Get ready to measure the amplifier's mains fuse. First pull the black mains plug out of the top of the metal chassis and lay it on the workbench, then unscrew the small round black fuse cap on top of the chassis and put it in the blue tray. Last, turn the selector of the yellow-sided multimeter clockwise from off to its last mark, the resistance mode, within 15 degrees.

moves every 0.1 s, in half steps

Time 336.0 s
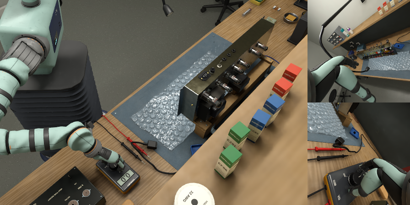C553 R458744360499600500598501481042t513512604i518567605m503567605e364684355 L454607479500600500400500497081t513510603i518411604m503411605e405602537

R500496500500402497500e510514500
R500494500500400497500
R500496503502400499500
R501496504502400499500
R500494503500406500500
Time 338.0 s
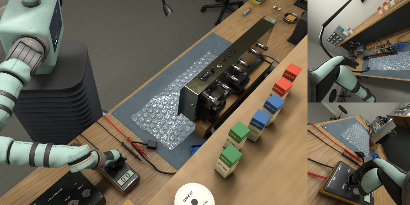C553 R459743360499600500586501551032t512516604i518562605m503561605e368687354 L454607479500600500400500497081t513510603i518411604m503411605e405602537

R497498502499576498500
R497498502502576499500e488466502
R497496502502576499500
R497496502500576500500
R497496502500576500500
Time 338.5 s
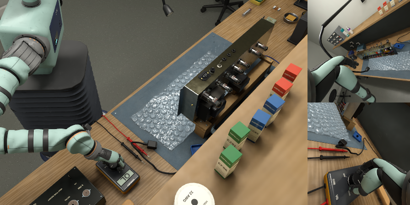C553 R458744360500600500598500481032t513517604i518562605m503561605e365680354 L455607479500600500400500497081t513510603i518411604m503411605e405602537

R498496501499578498500
R498496501497578500500
R497496502498576501500
R498496504500576500500
R500496503500572500500
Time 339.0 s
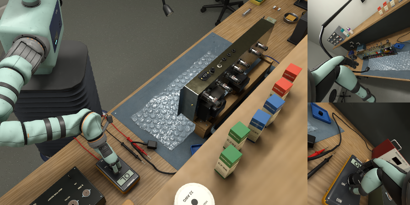C553 R458744360501600501555500416032t512517604i518562605m503561605e380673353 L455607479500600500400500497081t513510603i518411604m503411605e405602537

R498496501498564501500t501511498m501495499
R497494503498542501500t501505500i500496500m500498500
R497494503498518501500t501500500i500501500m499500500
Rt502499500i500501500m499500500
R494496499t502498500i500502500m500501500
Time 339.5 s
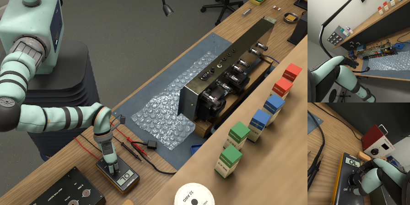C553 R459744360500600500526500403035t511515604i518563605m502563606e394660358 L455607479500600500400500497081t513510603i518411604m503411605e405602537

Rt501498500i500502500m500502500
Rt500496500i500504500m500504500
R497476502t500494500i500506500m501507499
R495450507500498500500e450552479
R486432514500488500500m501504500
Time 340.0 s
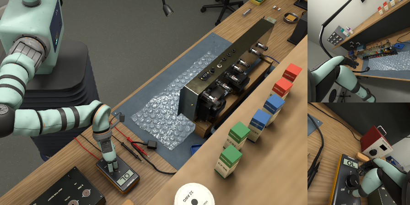C553 R458740360500600500526500403045t512510604i518568605m503568605e389666355 L455607479500600500400500497081t513510603i518411604m503411605e405602537

R473422524500478500500
R467424529500470500500
R465434530498468501500
R471448528498472501500
R481462521498478501500
